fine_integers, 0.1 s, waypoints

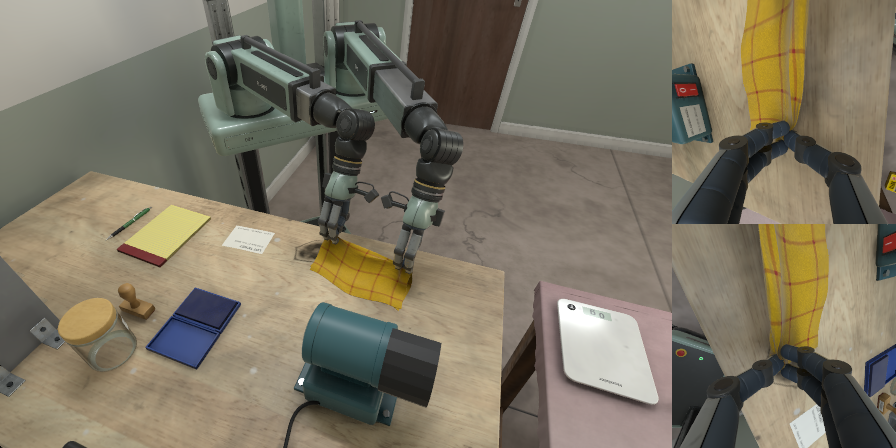R 542 -127 925, 24 -33 -91, 53 -74 41, 0, tips 0 -9 145, 12 5 147, -12 3 146. L 686 -27 925, 23 -34 -91, -53 74 -41, 0, tips 0 9 145, 12 -2 147, -12 -3 146. Camera 1083 -356 1482, -68 30 -67, 41 91 -2
54198,-12667,92506,26057,8292,1758,0,0,-856,14510,1152,468,14685,-1151,341,14598,68587,-2708,92491,-8957,28232,-6126,0,0,862,14501,1152,-222,14656,-1151,-253,14556

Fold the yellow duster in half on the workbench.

53203,-11240,91266,26109,8314,1746,10,0,85,14102,1152,-375,14345,-1152,-316,14292,67591,-1222,91284,-8980,28256,-6077,0,0,-81,14063,1152,575,14295,-1151,293,14262
